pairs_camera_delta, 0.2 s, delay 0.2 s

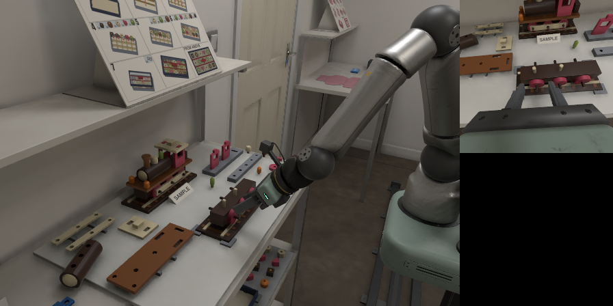R 35 125 906, -66 47 58, 46 -36 81, 49. Base. Camera 591, 4 -90 -43

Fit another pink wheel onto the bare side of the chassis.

position x=+0 y=+0 z=+0 | base forward=+0 left=+5 turn_left=+0.0
